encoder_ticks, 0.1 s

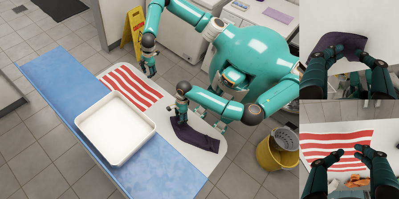R joints 111 101 -101 116 103 -77 -55, 393 -395 973, 0 0 -100, 1 100 0, 24, tips 0 -21 145, 12 20 147, -12 20 147. L joints 101 13 -78 75 -99 92 -34, 447 -92 883, 8 15 -99, -45 -88 -16, 28, tips 0 23 146, 12 -21 147, -12 -22 147. Torso joints 459. Base. Camera 929 112 1809, -41 -37 -83, -69 72 2
3316,3200,894,3368,3218,1175,1417,24,0,-21,145,12,20,147,-12,20,147,3201,2193,1159,2903,925,3097,1660,28,0,23,146,12,-21,147,-12,-22,147,459,0,0,2048

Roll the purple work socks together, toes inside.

3316,3201,894,3368,3218,1175,1416,24,0,-21,146,12,20,147,-12,20,147,3211,2161,1153,2887,923,3105,1672,28,0,23,145,12,-21,146,-12,-22,147,459,0,0,2048
